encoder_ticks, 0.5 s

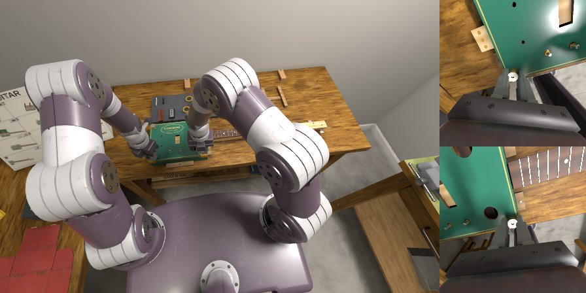R joints -32 30 35 91 0 24 -144, 384 13 68, 0 0 -100, -6 -100 0, 20. L joints 7 24 38 103 -1 16 145, 384 228 68, -1 0 -100, -48 -88 0, 21. Torso joints 800. Base. Camera 7 -7 788, 47 -7 -88, -14 -99 0
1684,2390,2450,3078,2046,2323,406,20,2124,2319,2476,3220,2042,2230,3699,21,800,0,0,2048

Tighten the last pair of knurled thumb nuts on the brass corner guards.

1683,2389,2452,3078,2043,2322,1197,0,2126,2320,2475,3219,2052,2232,2899,0,800,0,0,2048
